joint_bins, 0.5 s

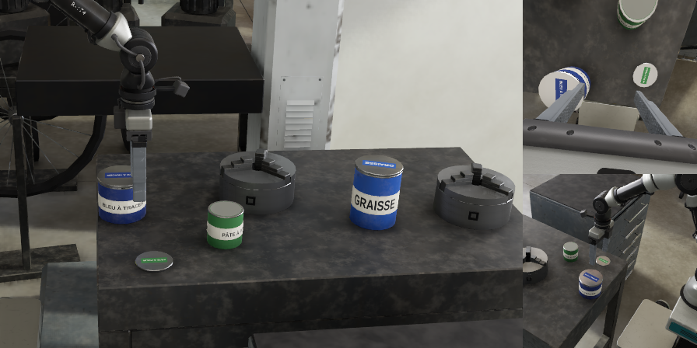R joints -4 23 0 107 0 50 4, 484 32 126, 0 0 -100, 0 -100 0, 100. Torso joints 245. Camera 417 -1532 900, 18 88 -43, 98 -17 6

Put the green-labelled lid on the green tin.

157 154 123 116 131 114 93 200 128
